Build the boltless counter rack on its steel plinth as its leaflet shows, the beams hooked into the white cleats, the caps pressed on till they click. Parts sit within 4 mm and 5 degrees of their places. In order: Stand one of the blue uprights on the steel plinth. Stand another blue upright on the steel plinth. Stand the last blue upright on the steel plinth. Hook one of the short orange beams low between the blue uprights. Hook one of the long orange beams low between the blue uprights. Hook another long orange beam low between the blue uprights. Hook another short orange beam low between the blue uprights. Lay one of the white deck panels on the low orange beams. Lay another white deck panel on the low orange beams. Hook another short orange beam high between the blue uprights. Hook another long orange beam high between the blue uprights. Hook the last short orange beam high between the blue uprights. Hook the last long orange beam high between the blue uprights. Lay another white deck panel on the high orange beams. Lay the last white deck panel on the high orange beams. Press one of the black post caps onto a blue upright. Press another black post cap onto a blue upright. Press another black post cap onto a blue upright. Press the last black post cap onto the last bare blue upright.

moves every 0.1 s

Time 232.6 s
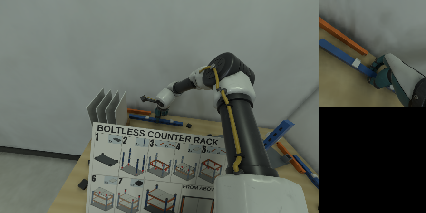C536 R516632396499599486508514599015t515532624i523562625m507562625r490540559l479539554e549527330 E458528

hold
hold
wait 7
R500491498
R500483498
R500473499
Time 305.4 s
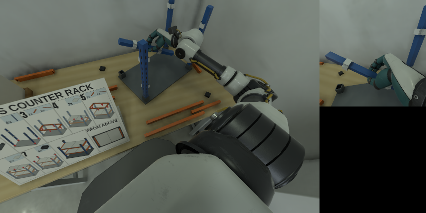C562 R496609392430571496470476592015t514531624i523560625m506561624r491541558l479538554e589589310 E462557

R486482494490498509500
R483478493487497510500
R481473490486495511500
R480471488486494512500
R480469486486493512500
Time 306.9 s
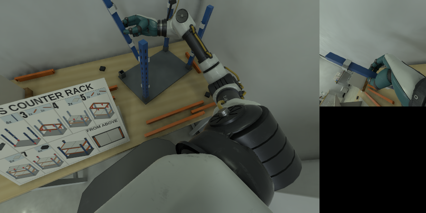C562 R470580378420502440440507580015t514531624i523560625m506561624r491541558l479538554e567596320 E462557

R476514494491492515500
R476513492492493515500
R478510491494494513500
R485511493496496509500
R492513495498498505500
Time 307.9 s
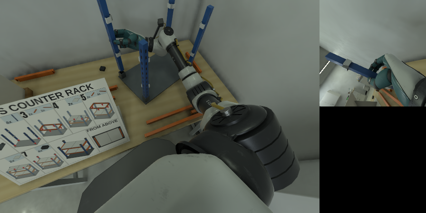C562 R460589374431475432430501571015t514531624i523560625m506561624r491541558l479538554e550605319 E462557

hold
hold
R500500499499500500500
R500503498498500501500
R499503498
R499501498
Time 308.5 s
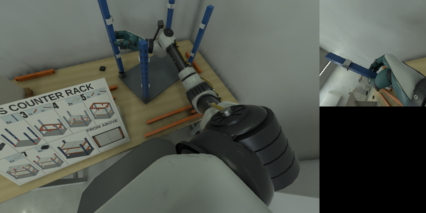C562 R460590374431473433430502571015t514531624i523560625m506561624r491541558l479538554e549606318 E462557

hold
R500499498
hold
hold
hold
R500500498
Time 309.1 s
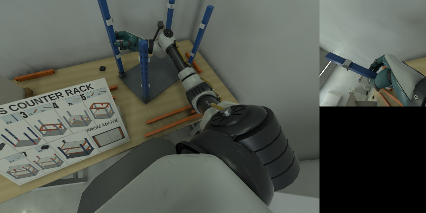C562 R460591374431473433430502571015t514531624i523560625m506561624r491541558l479538554e549606318 E462557

R500503498
R500504498
R500504499
hold
R500500498
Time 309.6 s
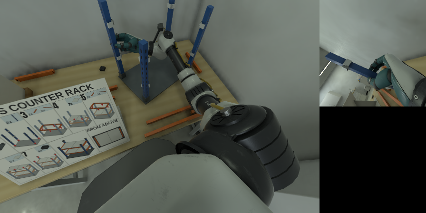C562 R460593374431473433430502571015t514531624i523560625m506561624r491541558l479538554e549606318 E462557

hold
hold
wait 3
R500506499
R500514499
R499518499
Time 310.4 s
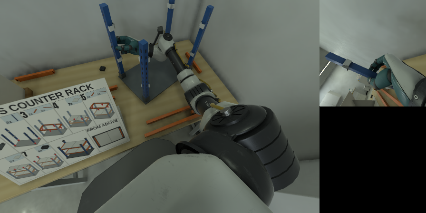C562 R460597375431473433430502571015t514531624i523560625m506561624r491541558l479538554e548607318 E462557

R499514498
R499509498
R500504498
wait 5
R500499499t501510497i499495498m500496498
Rt499500500i500499500m500499500
Rt500498500i500502500m500502500
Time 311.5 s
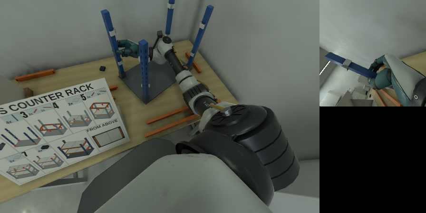C562 R460601375431473433430502571015t514530624i523561625m506561624r491541558l479538554e546607317 E462557

Rt500496500i500504500m500504500
Rt500490500i500512500m500511500r500500502l500500501
Rt500490500i500512500m500512500r500500503l500500502
Rt501494500m500508500r500500504l500501504
Rr499500504
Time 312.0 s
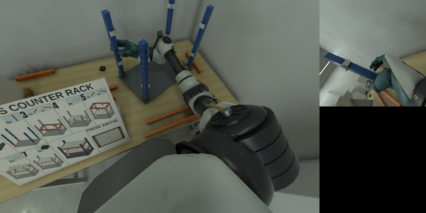C562 R460601375431473433430502571039t514519624i524573625m506574625r491541561l479538556e546607317 E462557

Rl500500503
Rr500500502l500500502
R504499502r500500502
R510502508
R514503512r500499501
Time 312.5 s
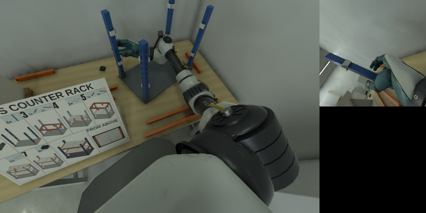C562 R461602376431473433430502571040t515519624i524574625m506574625r490541565l479539559e546606318 E462557

R513503512r500499501
R510502508
R505500504
R502499500
hold
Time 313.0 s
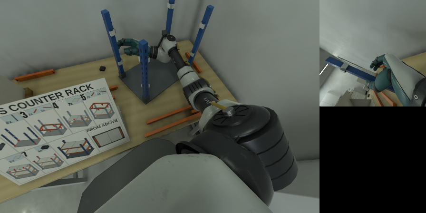C562 R466604380431473433430502571040t515519624i524574625m506574625r490540566l479539559e545603321 E462557

hold
R500498499
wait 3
R498493500500498496500t500505500i500496500m500496500
R497488502499497491500
R496482505499495486500i500496500
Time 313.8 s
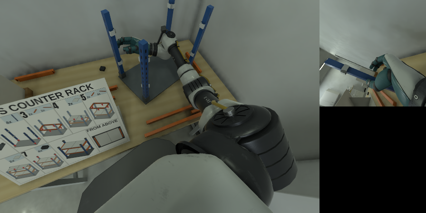C562 R465601381431478431428508569032t515523624i523571625m506571625r490540566l479539559e545602322 E462557

R496480508499496482500t500504500i500496500m501496500
R497476512499498480500i500496500
R498474515499501479500t500503500i500496500m500496500
R501473517499504480500t500508498i500496499m500497499r500500499
R503471518499507480500t500501500i500499500m500499501r500500501
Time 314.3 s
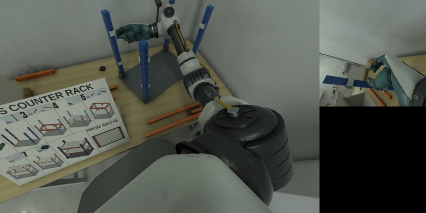C562 R464593387428497430433530568023t515528624i523566625m506566624r490540566l479539559e544596327 E462557

R506470520499510481500t501509498i500496499m500497499r500500499l500500499
R507468521499512483500t500496501i500502501m500502501r500500501l500500501
R510466522499514485500t500506499i500497500m500497499r500500499l500500499
R511464522500516486500t499495501i500502501m500501501r500500501l500500501
R514463522500517488500
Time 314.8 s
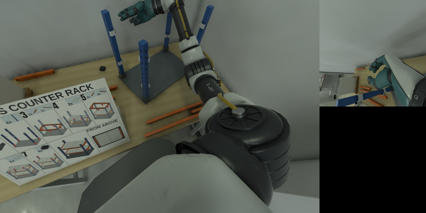C562 R468579399417517447459547578016t515532623i524564625m506564624r490540565l478539559e543589332 E462557

R515463521500518490500
R518463520500519492500
R519463519500520493500
R523466519500521495500
R526471519500521495500
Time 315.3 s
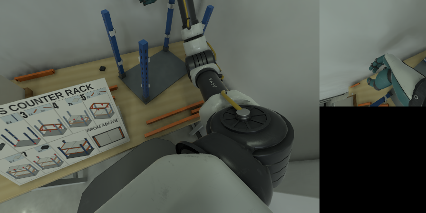C562 R478562412407530478496551586023t515528624i524566626m506565625r490540566l478539560e543582335 E462557

R529477518499521496500
R531480518499521497500
R534483517499521498500
R536485517500521498500
R539488516499521498500
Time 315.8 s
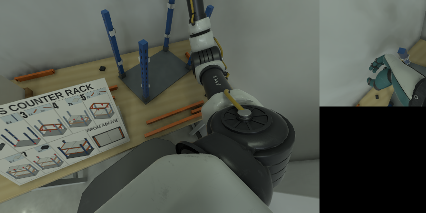C562 R494554422407534511528552581023t515528624i524566626m506565625r490540566l478539560e547579336 E462557

R540490515499521498500
R542491514499521498500
R543492513500521498500
R545495512500521497500
R546498512500521496500
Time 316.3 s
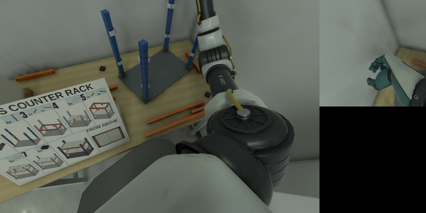C562 R515551431417538541556551565023t515528624i524566626m506565625r490540566l478539560e553577336 E462557

R547503511499521494500
R547509511498520492500
R546519510496517490500
R544528509494515487500
R536538506491510485500
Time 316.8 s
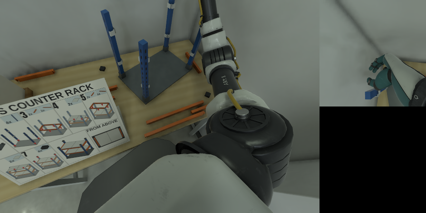C562 R538561437439552560579543543023t515528624i524566626m506565625r490540566l478539560e556577335 E462557

R528545503488506484500
R520549500486502485500
R516549497485500485500
R512549493485498486500
R511548490484497486500
